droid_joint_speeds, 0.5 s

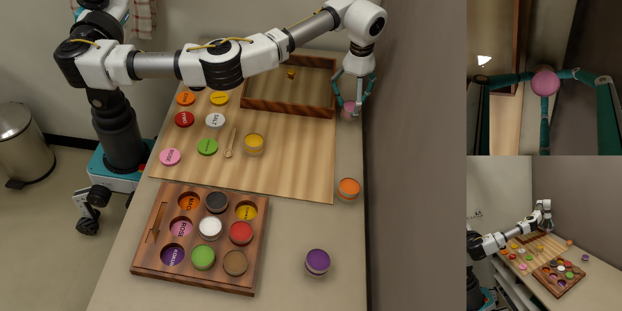R joints 113 7 -90 50 92 -92 65, 833 -38 44, 10 2 -100, 93 -36 8, 46, tips 0 -27 198, 26 15 199, -26 16 199. Torso joints 168. Base. Camera 650 -950 870, -12 62 -78, 98 19 -1

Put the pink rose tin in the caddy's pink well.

[0.15, 0.30, 0.09, 0.43, 0.08, -0.18, 0.15, 0.82, 0.000, -0.021, 0.012, 0.023, 0.014, 0.017, -0.021, 0.013, 0.017, 0.001, 0.000, 0.000, 0.000]
